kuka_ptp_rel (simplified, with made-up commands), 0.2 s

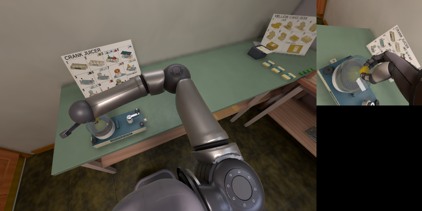R joints 101 10 80 103 -118 -74 85, 456 149 169, 0 0 -100, 96 26 0, 17, tips 13 23 104, 20 52 105, 5 53 105, -8 36 47. Torso joints 829. Base. Head -22 55. Camera 118 -28 631, 53 -21 -82, -37 -93 0

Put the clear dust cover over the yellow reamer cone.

GRIP(16.2)
SET_thumb({thumb_x -1.9, thumb_y -11.2, thumb_z 2.1})
SET_index({index_x 1.1, index_y 7.2, index_z 2.3})
SET_middle({middle_x 0.8, middle_y 6.0, middle_z 2.0})
